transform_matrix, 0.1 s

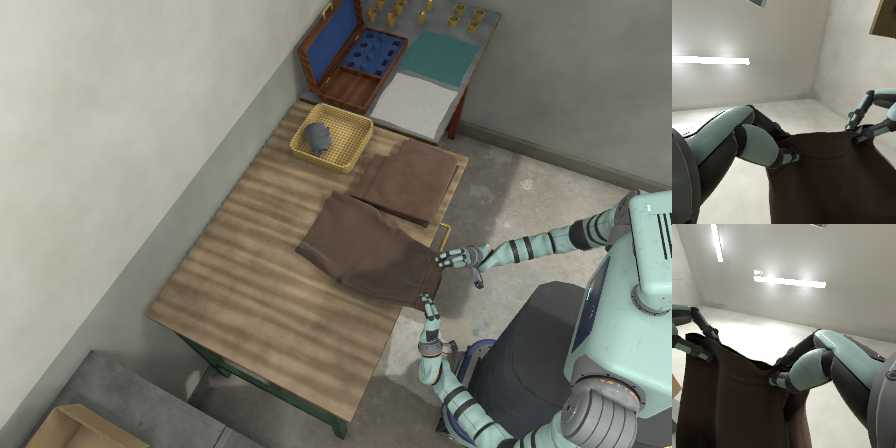R 425 -79 909, 73 68 7, -9 -1 100, 0, tips 13 29 105, 18 41 105, 3 40 106. L 425 35 910, 65 -76 5, 8 0 -100, 1, tips 14 -29 105, 18 -43 106, 5 -41 106. Base. Camera 364 543 2148, 27 -43 -86, -89 -45 -5
right matrix: -0.683 -0.085 0.726 0.425 0.729 -0.007 0.685 -0.079 -0.053 0.996 0.067 0.909; gripper: 0.000; thumb: 0.013 0.029 0.105; index: 0.018 0.041 0.105; middle: 0.003 0.040 0.106
left matrix: -0.755 0.084 0.650 0.425 -0.652 0.003 -0.758 0.035 -0.066 -0.996 0.052 0.910; gripper: 0.001; thumb: 0.014 -0.029 0.105; index: 0.018 -0.043 0.106; middle: 0.005 -0.041 0.106
base: 0.000 0.000 0.000

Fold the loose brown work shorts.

right matrix: -0.704 0.011 0.711 0.425 0.710 -0.020 0.704 -0.078 0.022 1.000 0.007 0.918; thumb: 0.018 0.064 0.086; index: 0.014 0.017 0.091; middle: 0.005 0.029 0.098
left matrix: -0.759 -0.009 0.651 0.426 -0.651 0.007 -0.759 0.036 0.003 -1.000 -0.011 0.918; gripper: 0.000; thumb: 0.017 -0.066 0.085; index: 0.015 -0.020 0.093; middle: 0.004 -0.029 0.099
